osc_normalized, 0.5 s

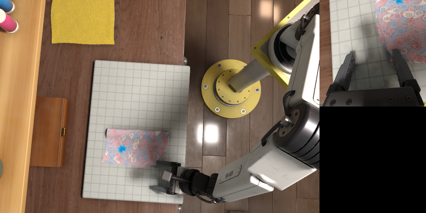R 597 11 43, 51 -58 -63, -77 -64 -2, 60. Camera 533 -66 896, -8 -8 -99, -74 67 1

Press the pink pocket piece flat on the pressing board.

[0.036, 0.036, -0.049, 0.000, 0.000, 0.000, -0.76]
